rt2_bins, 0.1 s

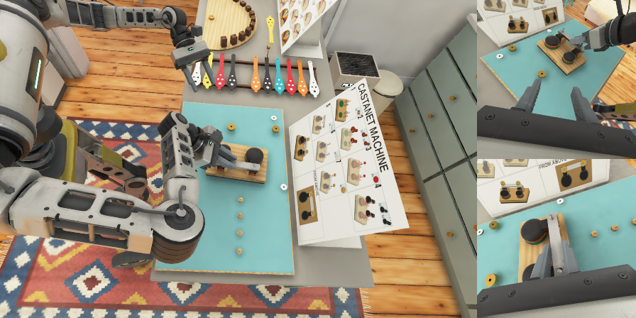R 482 -111 85, 69 -26 -67, -35 -94 0, 19. L 446 146 150, 28 -77 -57, -94 -34 0, 54. Base. Camera 367 -435 745, 18 44 -88, 97 -24 8

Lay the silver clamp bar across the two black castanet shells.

0 128 128 128 128 128 128 179 128 128 128 128 128 128 130 128 128 128
